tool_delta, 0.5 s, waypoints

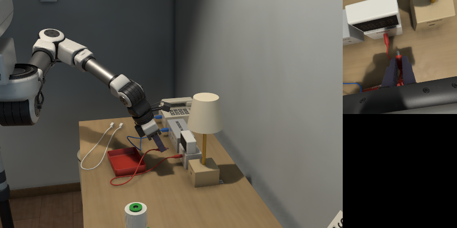R -34 650 1270, 42 90 11, 26 0 -97, 11. Base. Camera 1494, 0 38 92, 100 0 0

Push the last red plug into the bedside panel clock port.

R518402552498500503495 B500500500
